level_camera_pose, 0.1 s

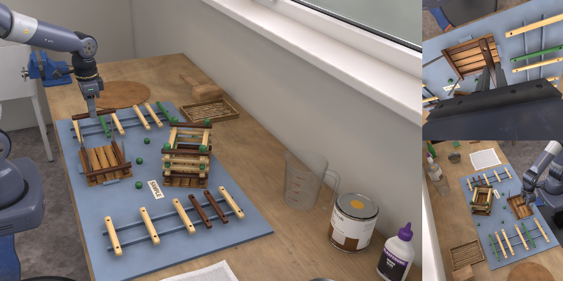R -368 626 1160, 1 100 1, -41 0 91, 15. Base. Camera 794, 1 53 85, 100 -2 0
R408657540501600501459500591015 B500500500

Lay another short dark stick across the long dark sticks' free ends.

R408658540501600501459499591000
